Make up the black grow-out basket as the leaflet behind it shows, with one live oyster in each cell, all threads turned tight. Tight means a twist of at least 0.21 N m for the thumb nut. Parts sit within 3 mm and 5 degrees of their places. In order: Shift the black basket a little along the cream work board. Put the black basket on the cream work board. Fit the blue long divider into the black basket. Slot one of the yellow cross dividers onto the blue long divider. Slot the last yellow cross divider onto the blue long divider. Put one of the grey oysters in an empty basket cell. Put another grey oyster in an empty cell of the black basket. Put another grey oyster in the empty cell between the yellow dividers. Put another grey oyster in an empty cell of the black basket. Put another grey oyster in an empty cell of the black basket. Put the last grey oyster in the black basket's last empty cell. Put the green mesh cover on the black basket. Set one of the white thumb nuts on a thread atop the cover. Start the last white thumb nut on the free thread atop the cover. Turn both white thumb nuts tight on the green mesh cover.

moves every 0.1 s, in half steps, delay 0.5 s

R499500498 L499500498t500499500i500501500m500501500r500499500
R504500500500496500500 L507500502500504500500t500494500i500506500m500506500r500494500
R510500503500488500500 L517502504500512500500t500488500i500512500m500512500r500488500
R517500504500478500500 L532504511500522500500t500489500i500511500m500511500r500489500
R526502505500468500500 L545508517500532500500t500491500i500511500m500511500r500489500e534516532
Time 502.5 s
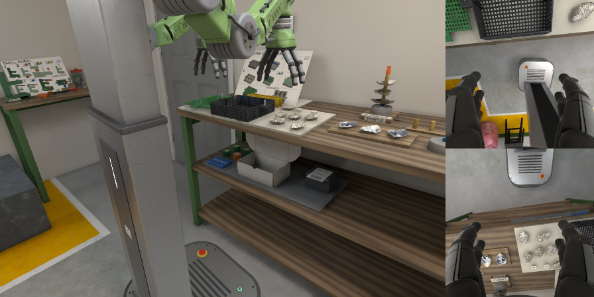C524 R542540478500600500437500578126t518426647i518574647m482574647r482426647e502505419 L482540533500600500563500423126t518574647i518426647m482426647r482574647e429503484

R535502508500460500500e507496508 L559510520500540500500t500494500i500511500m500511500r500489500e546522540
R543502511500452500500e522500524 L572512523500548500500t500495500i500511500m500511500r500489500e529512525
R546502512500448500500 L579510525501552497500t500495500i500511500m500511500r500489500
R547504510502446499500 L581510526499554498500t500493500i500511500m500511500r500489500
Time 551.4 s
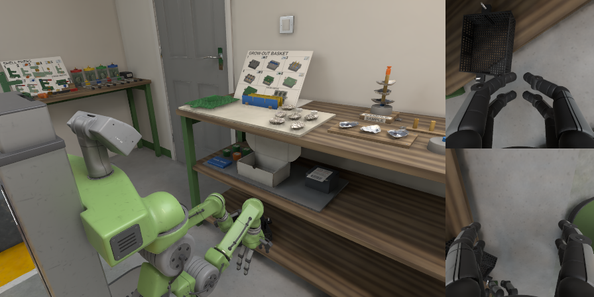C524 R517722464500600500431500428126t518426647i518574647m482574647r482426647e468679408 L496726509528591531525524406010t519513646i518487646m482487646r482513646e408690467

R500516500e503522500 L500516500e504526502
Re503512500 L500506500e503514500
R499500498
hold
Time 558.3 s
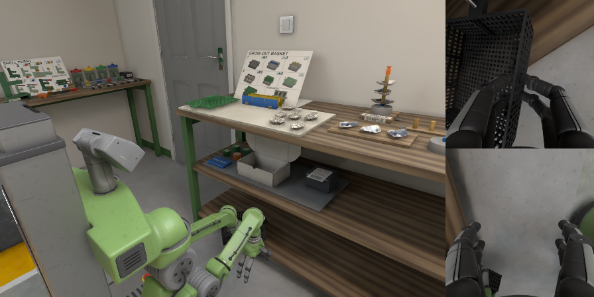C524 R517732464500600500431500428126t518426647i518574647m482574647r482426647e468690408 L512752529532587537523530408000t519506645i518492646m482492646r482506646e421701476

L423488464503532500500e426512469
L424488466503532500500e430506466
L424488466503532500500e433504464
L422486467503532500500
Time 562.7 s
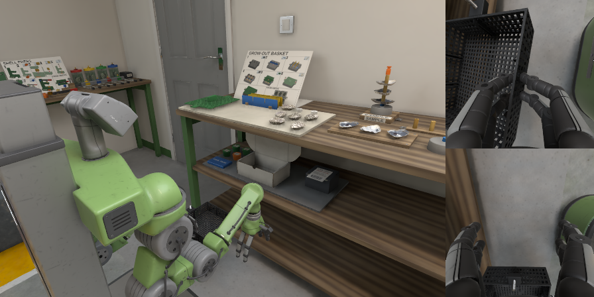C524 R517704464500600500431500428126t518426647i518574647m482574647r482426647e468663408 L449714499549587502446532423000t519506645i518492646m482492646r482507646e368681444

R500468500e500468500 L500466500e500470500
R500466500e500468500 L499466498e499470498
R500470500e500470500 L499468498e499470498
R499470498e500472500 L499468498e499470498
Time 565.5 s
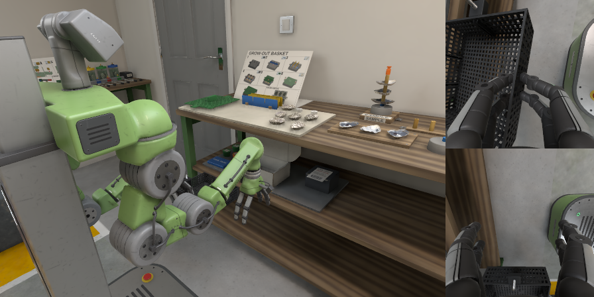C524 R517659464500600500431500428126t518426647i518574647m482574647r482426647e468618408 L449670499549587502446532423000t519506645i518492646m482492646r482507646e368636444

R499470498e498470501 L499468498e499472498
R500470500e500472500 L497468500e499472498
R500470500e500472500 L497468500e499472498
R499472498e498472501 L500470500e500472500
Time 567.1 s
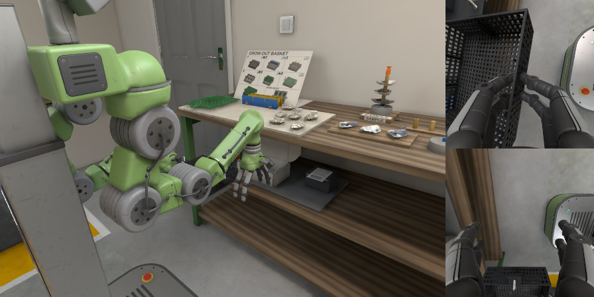C524 R517634464500600500431500428126t518426647i518574647m482574647r482426647e468594408 L449645499549587502446533423000t519506645i518492646m482492646r482507646e368612444

hold
hold
hold
R499494498 L499492498
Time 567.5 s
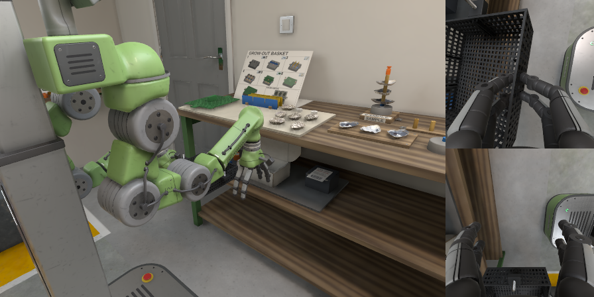C524 R517632464500600500431500428126t518426647i518574647m482574647r482426647e468590408 L449643499549587502446533423000t519506645i518492646m482492646r482507646e367608444

R499486498e500488500 L499486498e500488500
R499478498e500478500 L499476498e500478500
R499470498e500470500 L499468498e500470500
R499464498e501466502 L499462498e500464500
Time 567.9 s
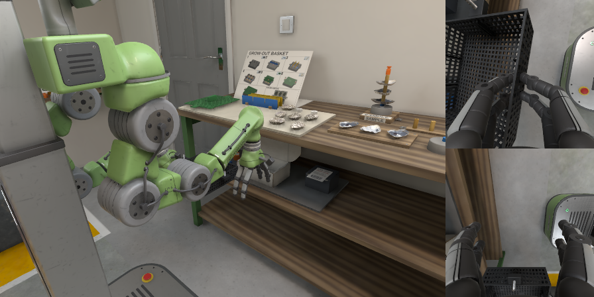C524 R517632464500600500431500428126t518426647i518574647m482574647r482426647e468590408 L449643499549587502446533423000t519506645i518492646m482492646r482507646e368608444

R500456500e501460502 L500454500e500460500
R500448500e501452502 L500446500e501456502
R499446498e500450500 L499444498e500454500
R499450498e500454500 L499448498t500479488i500541469m500540467r500464474e499454498
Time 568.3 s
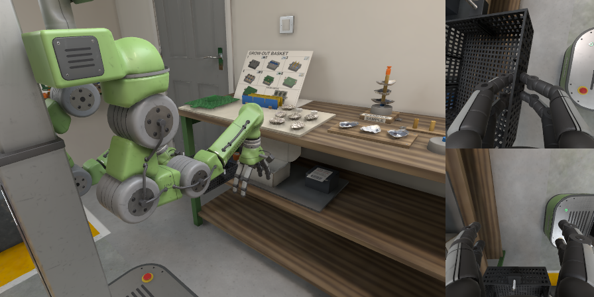C524 R517629464500600500431500428126t518426647i518574647m482574647r482426647e468588408 L449639499549587502446532423000t519506645i518492646m482492646r482507646e368606444

R499452498e500454500 L497452500e500454500
R499454498e500454500 L497452500e500454500
R497456500e500456500 L499452498e499454498
R497456500e500456500 L499454498e499456498
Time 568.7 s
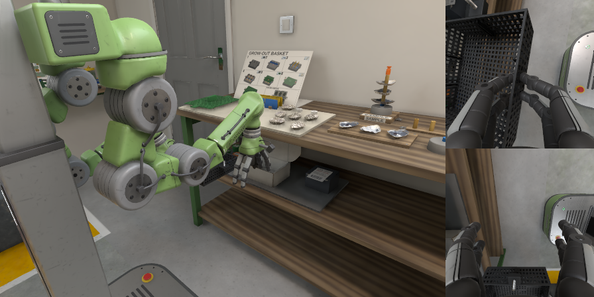C524 R517619464500600500431500428126t518426647i518574647m482574647r482426647e468579408 L450629499549587502446533423000t519506645i518492646m482492646r482507646e368597444

R499452498e500456500 L499452498e500456500
R499456498e500458500 L499454498e500456500
R499456498e501456502 L499454498e500456500
R499454498e501456502 L499452498e500456500
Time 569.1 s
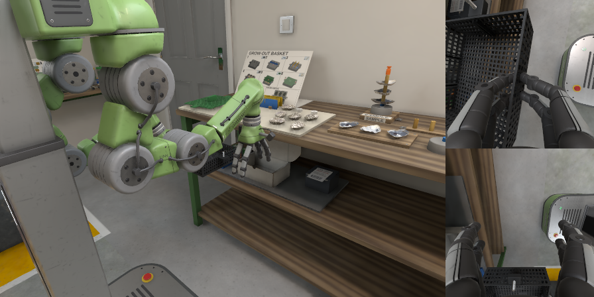C524 R517610464500600500431500428126t518426647i518574647m482574647r482426647e468569408 L449621499549587502446532423000t519506645i518492646m482492646r482507646e368588444

R499454498e501456502 L500454500e500456500
R499456498e500456500 L499454498e500456500
R499458498e500458500 L497454500e499456498
R499456498e501458502 L497454500e500456500
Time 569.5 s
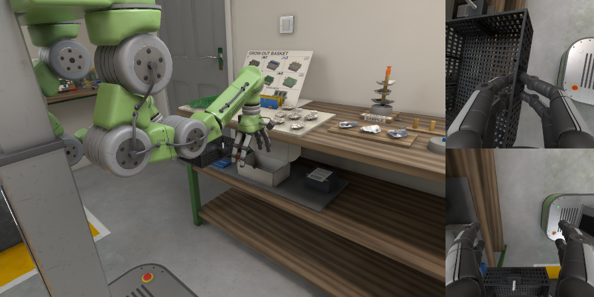C524 R517601464500600500431500428126t518426647i518574647m482574647r482426647e468560408 L449611499549587502446533423000t519506645i518492646m482492646r482507646e368578444

R499454498e501456502 L499452498e500456500
R499454498e501456502 L499452498e500456500
R499454498e500456500 L499452498e500456500
R499456498e500456500 L499456498e499458498
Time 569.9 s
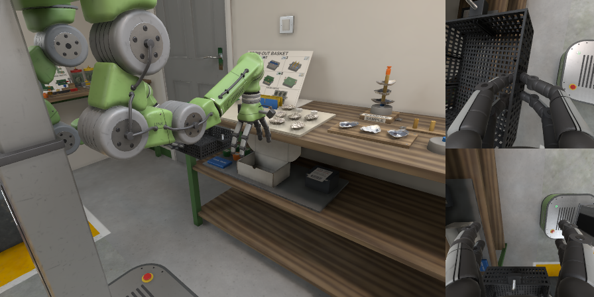C524 R517590464500600500431500428126t518426647i518574647m482574647r482426647e468550408 L449601499549587502446532423000t519506645i518492646m482492646r482507646e368569444

R499458498e500458500 L499456498e499458498
R499458498e501458502 L499456498e500458500
R499456498e501458502 L497454500e500458500
R499458498e500460500 L497456500e499458498
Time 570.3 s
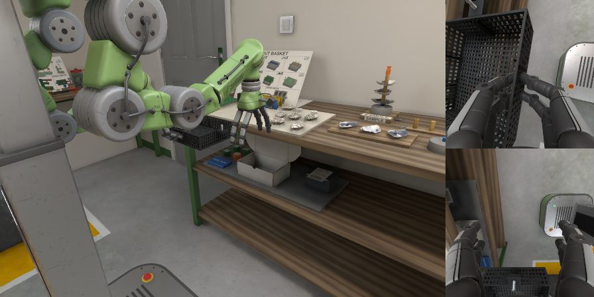C524 R517581464500600500431500428126t518426647i518574647m482574647r482426647e468541408 L449591499549587502446533423000t519506645i518492646m482492646r482507646e368559444

R499458498e500460500 L499456498e499458498
R497458500e500460500 L499458498e500460500
R497460500e500462500 L499460498e499462498
R499468498e500466500 L499466498e499464498
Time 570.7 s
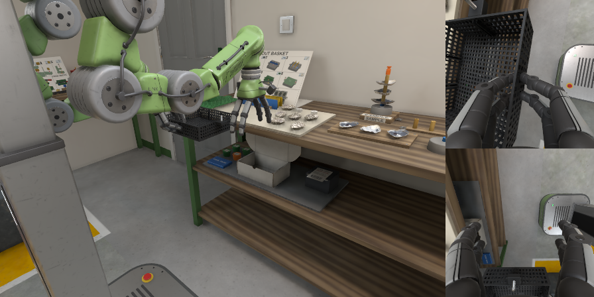C524 R517572464500600500431500428126t518426647i518574647m482574647r482426647e468532408 L449583499549587502446532423000t519506645i518492646m482492646r482507646e368550444

R499476498e500472500 L499472498e498466497
R499484498e500482500 L499482498e499478498
L499490498
hold
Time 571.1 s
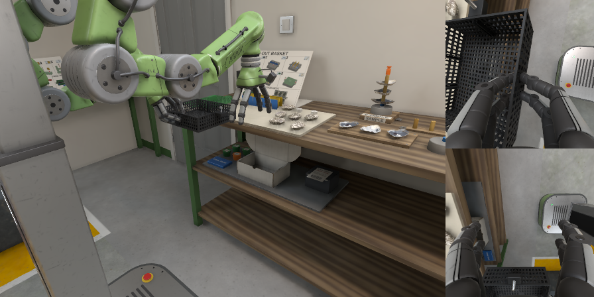C524 R517563464500600500431500428126t518426647i518574647m482574647r482426647e468523408 L449574499549587502446533423000t519506645i518492646m482492646r482507646e368542444

Re500498500 Le499498498
hold
hold
L506496508
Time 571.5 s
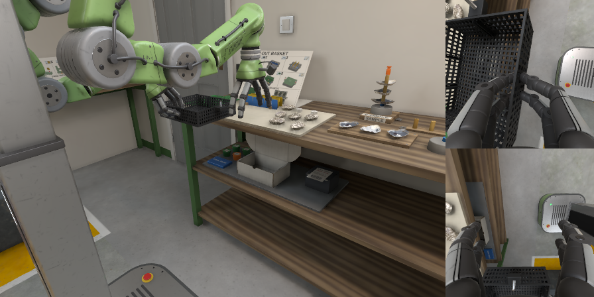C524 R517559464500600500431500428126t518426647i518574647m482574647r482426647e468517408 L450570499549587502446532423000t519506645i518492646m482492646r482507646e368535444

L516496518
L528498529
L537498538502500496500
L546498548
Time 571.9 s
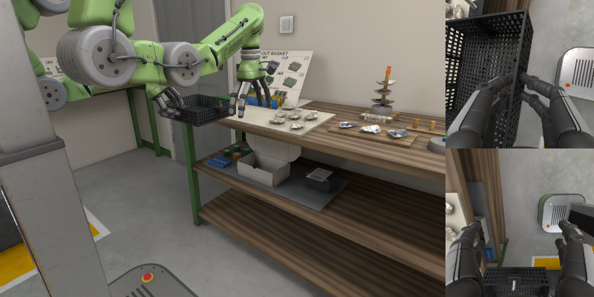C524 R517559464500600500431500428126t518426647i518574647m482574647r482426647e468517408 L450570499549587502446533423000t519506645i518492646m482492646r482507646e368535444

L553498558
L560498563
L562498566
L562498566
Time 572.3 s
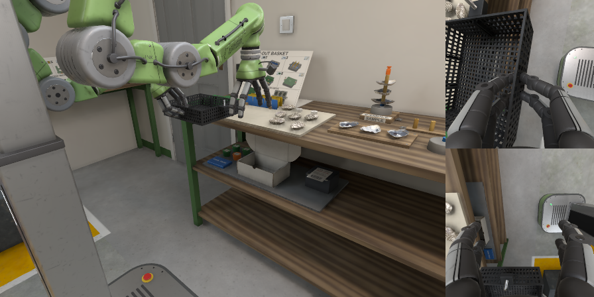C524 R517559464500600500431500428126t518426647i518574647m482574647r482426647e468517408 L454570504549587502446532423000t519506645i518492646m482492646r482507646e371536448

L563498568504500495500
L562498566
L561502565
L554508559
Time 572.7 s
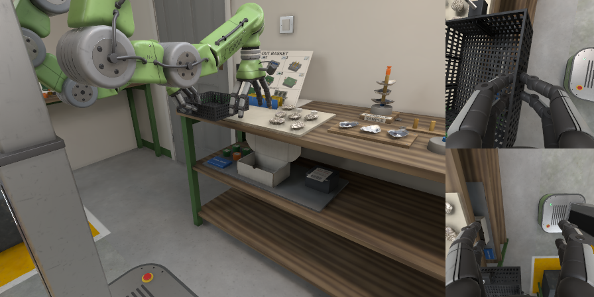C524 R517559464500600500431500428126t518426647i518574647m482574647r482426647e468517408 L466571517550587502446533423000t519506645i518492646m482492646r482507646e382537460

L547516552
L540520543
L533522536
L528524529
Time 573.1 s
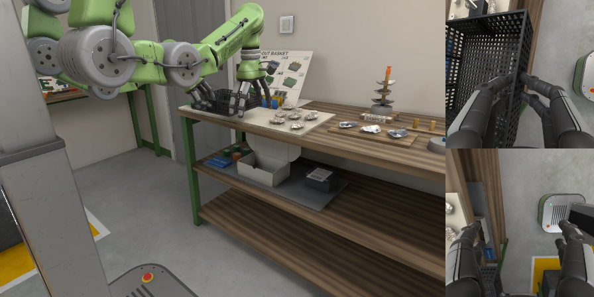C524 R517559465500600500431500428126t518426647i518574647m482574647r482426647e468517408 L480572531551586502446533423000t519506645i518492646m482492646r482507646e395535474

L523522525
L517516520
L511510512
L503504505
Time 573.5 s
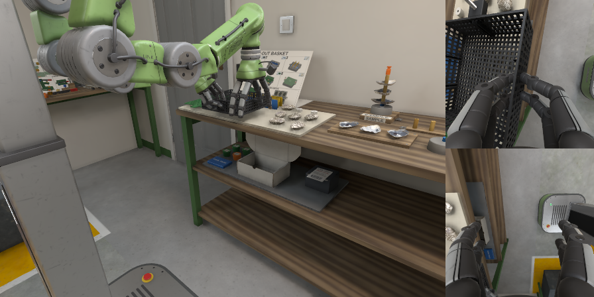C524 R517559465500600500431500428126t518426647i518574647m482574647r482426647e468517408 L490576542551586502446533423000t519506645i518492646m482492646r482507646e405532484

hold
hold
hold
hold
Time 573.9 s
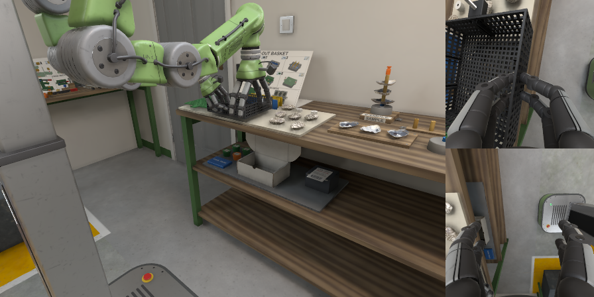C524 R517559465500600500431500428126t518426647i518574647m482574647r482426647e468517408 L495580547551586502446534423000t519506645i518492646m482492646r482507646e410531489

hold
hold
hold
L498496497
